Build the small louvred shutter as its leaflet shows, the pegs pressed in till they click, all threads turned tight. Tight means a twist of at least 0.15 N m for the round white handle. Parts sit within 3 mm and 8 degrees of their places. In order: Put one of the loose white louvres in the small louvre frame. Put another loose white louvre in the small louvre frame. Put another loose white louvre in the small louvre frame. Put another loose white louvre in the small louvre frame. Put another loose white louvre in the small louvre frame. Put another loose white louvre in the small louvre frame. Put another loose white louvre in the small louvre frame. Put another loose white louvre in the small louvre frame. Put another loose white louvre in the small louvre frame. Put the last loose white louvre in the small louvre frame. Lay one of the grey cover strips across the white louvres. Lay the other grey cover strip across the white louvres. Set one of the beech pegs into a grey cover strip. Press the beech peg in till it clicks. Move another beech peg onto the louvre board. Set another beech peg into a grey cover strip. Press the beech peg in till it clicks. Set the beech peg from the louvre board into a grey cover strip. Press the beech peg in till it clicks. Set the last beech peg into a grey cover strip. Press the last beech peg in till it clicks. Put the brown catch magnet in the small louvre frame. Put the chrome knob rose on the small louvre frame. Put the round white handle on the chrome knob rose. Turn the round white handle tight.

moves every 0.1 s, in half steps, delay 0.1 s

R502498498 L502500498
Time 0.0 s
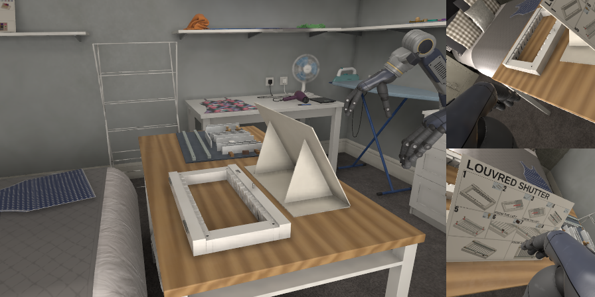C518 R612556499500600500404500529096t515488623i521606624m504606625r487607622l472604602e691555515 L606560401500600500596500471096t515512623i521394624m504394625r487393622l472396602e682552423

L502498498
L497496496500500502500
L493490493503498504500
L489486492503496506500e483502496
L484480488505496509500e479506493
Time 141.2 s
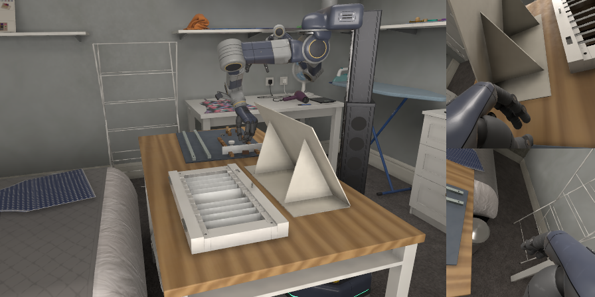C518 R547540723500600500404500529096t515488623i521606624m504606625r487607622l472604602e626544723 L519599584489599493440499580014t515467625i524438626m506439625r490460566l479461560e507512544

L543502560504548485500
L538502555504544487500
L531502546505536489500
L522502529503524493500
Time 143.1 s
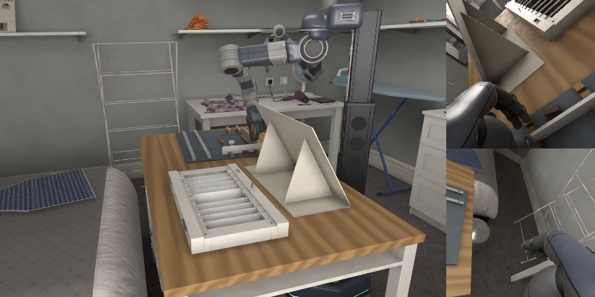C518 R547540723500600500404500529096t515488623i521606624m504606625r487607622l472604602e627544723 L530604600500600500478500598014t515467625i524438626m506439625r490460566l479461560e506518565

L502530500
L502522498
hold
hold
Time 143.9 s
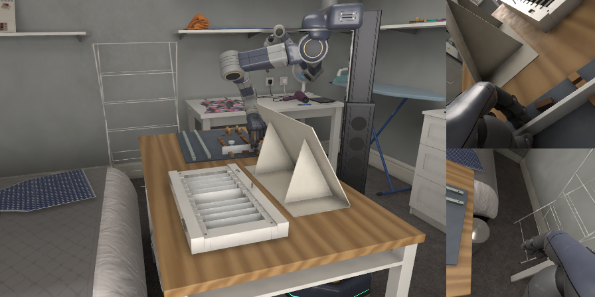C518 R547540723500600500404500529096t515488623i521606624m504606625r487607622l472604602e627544723 L530612600500600500478500598008t515465625i524442626m506442626r490460566l479461560e507522567

Lt500494500i500507500m500506500
L502480498t500498499i500503499m500501499
L502450498t501493497i499504498m500502498r500500499e493466491
L495426491500492502500t501488495i498505497m500503497r500500497l500500498e491450479
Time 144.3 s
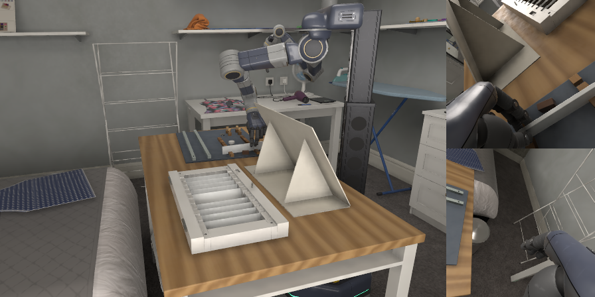C518 R547541723500600500404500529096t515488623i521606624m504606625r487607622l472604602e627544723 L531608600500600500478500598003t515463625i525445626m506445626r490460566l479461560e507522566

L485414478499480506500t502486495i498507497m500505498e492446461
L474432461495468509500r500500497l501500497
L466468448495458511500t502488496r500500497
L460492445496452515500m499506497r500500497l501499497
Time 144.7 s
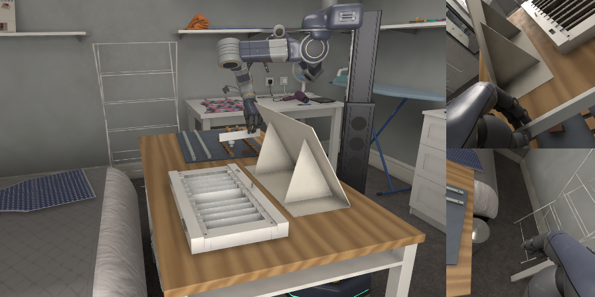C518 R547541723500600500404500529096t515488623i521606624m504606625r487607622l472604602e626544723 L526593595495600498461500592001t515461624i524446626m507445625r490460563l479461557e505511558

L458500443494450515500r500500497e506486441
L459502443494452515500
L460500445494452515500r500499497l500500498
L459500443494450515500
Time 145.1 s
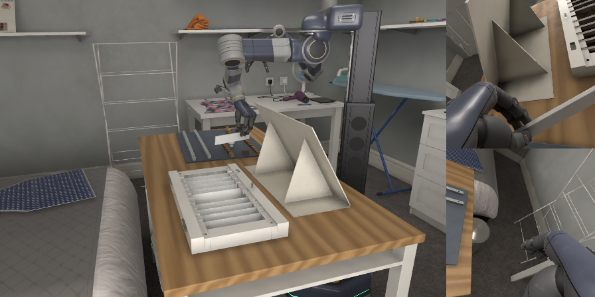C518 R547541723500600500404500529096t515488623i521606624m504606625r487607622l472604602e626544723 L516593582486599490430497571001t515462624i524446626m506445625r490460560l479460554e507508544

L459500443496450515500e516492445
L459500443496452515500m500505498r500499498l500499498e517488451
L461500443494452515500e518490455
L463500443494452515500e521492452
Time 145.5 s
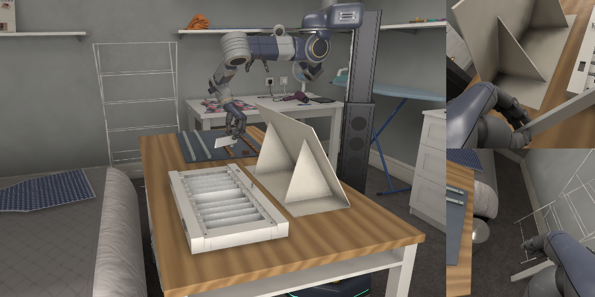C518 R547540723500600500404500529096t515488623i521606624m504606625r487607622l472604602e627544723 L506593569481596480409490540001t515462624i524446626m506445625r490459557l479459552e510506532

L463500441496452517500r499498499l500499500e520492459
L467500438496452517500
L469500436494452515500
L471500436494452515500
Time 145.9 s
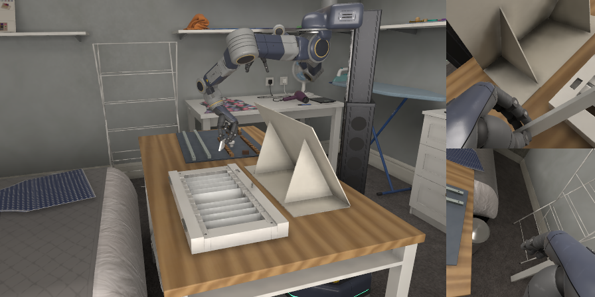C518 R547540723500600500404500529096t515488623i521606624m504606625r487607622l472604602e627544723 L497593554479592467402478500001t515462624i524446626m506445625r490457556l478458551e517505519

L472500435496452515500e527494462
L476500431496452515500e525492466
L478500428494452515500e531492463
L479500426494452515500e533498463
